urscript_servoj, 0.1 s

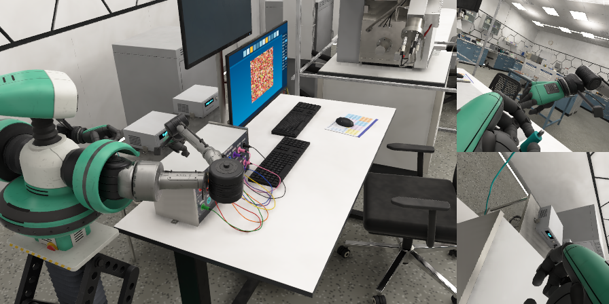R joints 78 68 -72 130 70 -55 -16, 444 -135 285, 46 -15 -87, 30 95 -1, 8, tips 18 31 106, 18 64 108, 7 44 74, -10 40 66, -21 39 60. L joints 51 87 -65 138 -4 23 140, 308 56 350, -30 -89 -35, -85 42 -33, 1, tips 18 -35 106, 18 -57 107, 6 -45 62, -11 -44 55, -22 -42 50. Torso joints 346. Base. Camera -668 -961 1031, 76 43 -48, 46 -88 -6
servoj([1.3591, 1.1867, -1.2588, 2.2767, 1.2234, -0.9668, -0.2866]) # right
rq_move(233) # right
set_thumb([0.018, 0.031, 0.106]) # right
set_index([0.018, 0.064, 0.108]) # right
set_middle([0.007, 0.044, 0.074]) # right
set_ring([-0.010, 0.040, 0.066]) # right
set_little([-0.021, 0.039, 0.060]) # right
servoj([0.8977, 1.5104, -1.1414, 2.4020, -0.0726, 0.4017, 2.4381]) # left
rq_move(253) # left
set_thumb([0.018, -0.035, 0.106]) # left
set_index([0.018, -0.057, 0.107]) # left
set_middle([0.006, -0.045, 0.062]) # left
set_ring([-0.011, -0.044, 0.055]) # left
set_little([-0.022, -0.042, 0.050]) # left
set_torso([0.346])
set_base([0.000, 0.000, 0.0000])

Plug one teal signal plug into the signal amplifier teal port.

servoj([1.3593, 1.1834, -1.2594, 2.2736, 1.2227, -0.9677, -0.2867]) # right
rq_move(232) # right
set_little([-0.022, 0.039, 0.060]) # right
servoj([0.9026, 1.5397, -1.0940, 2.3910, 0.0718, 0.3083, 2.3638]) # left
rq_move(255) # left
set_thumb([0.020, -0.052, 0.097]) # left
set_index([0.022, -0.040, 0.096]) # left
set_ring([-0.010, -0.044, 0.055]) # left
set_little([-0.021, -0.042, 0.051]) # left
set_base([0.000, 0.000, -0.0001])
